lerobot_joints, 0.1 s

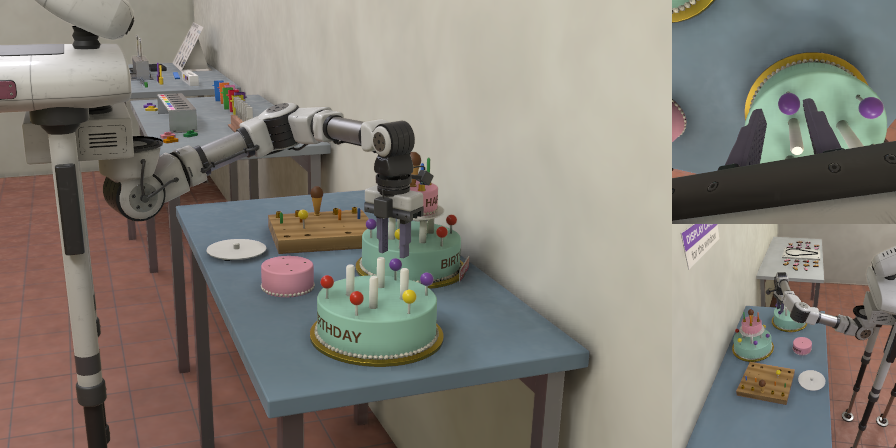R joints -16 107 87 89 74 93 73, 722 -271 148, 3 0 -100, 56 -83 1, 40. Torso joints 553. Base. Camera 147 -1759 709, 28 91 -30, 96 -29 0
{"j1.pos": -16.3, "j2.pos": 107.3, "j3.pos": 87.2, "j4.pos": 88.5, "j5.pos": 74.2, "j6.pos": 92.8, "j7.pos": 73.1, "grip.pos": 37, "t1.pos": 552.7, "forward.pos": 0.0, "left.pos": 0.0, "turn_left.pos": 0.0}

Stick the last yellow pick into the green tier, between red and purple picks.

{"j1.pos": -22.4, "j2.pos": 109.2, "j3.pos": 84.0, "j4.pos": 91.8, "j5.pos": 71.9, "j6.pos": 94.7, "j7.pos": 75.0, "grip.pos": 37, "t1.pos": 552.6, "forward.pos": -0.1, "left.pos": 0.0, "turn_left.pos": 0.0}
